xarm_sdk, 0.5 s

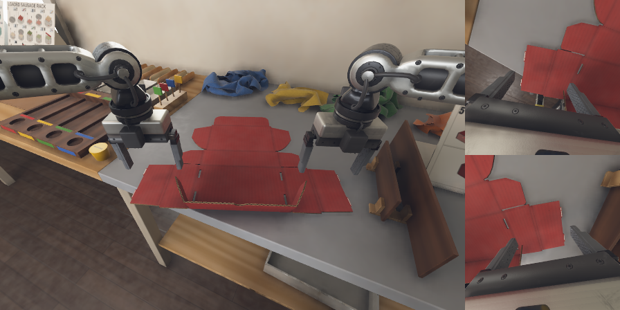R 456 -195 64, 0 3 -100, 0 -100 -3, 106. L 457 191 63, 0 -3 -100, 0 -100 3, 106. Base. Head 2 41. Camera 124 3 380, 75 3 -66, 4 -100 0
right.set_servo_cartesian([455.7, -194.6, 64.5, -178.5, 0.0, 0.1])
right.set_gripper_position(817)
left.set_servo_cartesian([456.9, 191.3, 62.8, 178.3, 0.1, -0.1])
left.set_gripper_position(816)
base.move(0.0, 0.0, 0.0)
head.move(2.1, 40.9)

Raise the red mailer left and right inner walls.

right.set_servo_cartesian([453.8, -195.3, 30.8, -178.5, 0.0, -0.4])
left.set_servo_cartesian([457.4, 190.6, 29.5, 178.3, 0.0, -0.6])
